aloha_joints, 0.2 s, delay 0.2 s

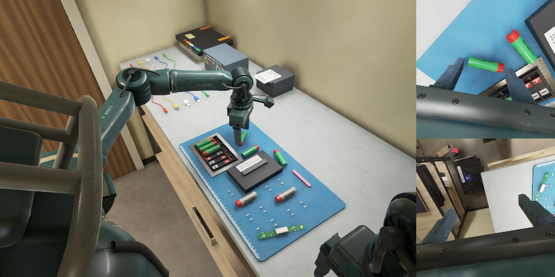R joints 137 50 -106 112 -55 98 -120, 362 -205 239, 0 0 -100, 0 100 0, 110. L joints 103 46 -112 71 -77 81 -31, 557 343 38, 0 -1 -100, -80 -60 0, 74. Torso joints 317. Base. Camera 190 -206 634, 29 68 -68, 87 -48 -10
[1.805, 0.800, -1.962, 1.237, -1.336, 1.415, -0.535, 0.67, 2.385, 0.870, -1.856, 1.953, -0.967, 1.712, -2.090, 1.00, 0.317, 0.000, 0.000, 0.000]

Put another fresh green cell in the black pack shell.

[1.790, 0.800, -1.963, 1.236, -1.341, 1.400, -0.535, 0.49, 2.385, 0.870, -1.856, 1.953, -0.967, 1.712, -2.091, 1.00, 0.317, 0.000, 0.000, 0.000]
